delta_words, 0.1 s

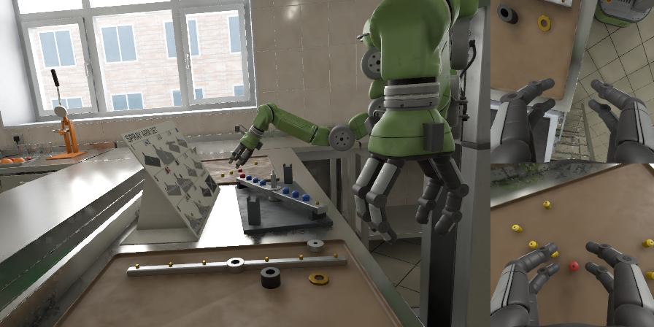R -55 276 1387, -56 80 21, 35 0 94, 42, tips 18 -29 147, 18 29 147, -18 29 147, -18 -29 146. L 200 178 401, 0 100 0, 99 0 16, 55, tips 19 36 146, 18 -35 146, -18 -36 146, -18 35 146. Base. Camera 327, -1 20 98, 100 7 0

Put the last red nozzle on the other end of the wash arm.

R left 1 down 9 away 1 close 11t500505500i500494500m500495500r500504501 L right 0 tipaway 0 close 1t500499500i500500500m500500500r500500500 B500500500
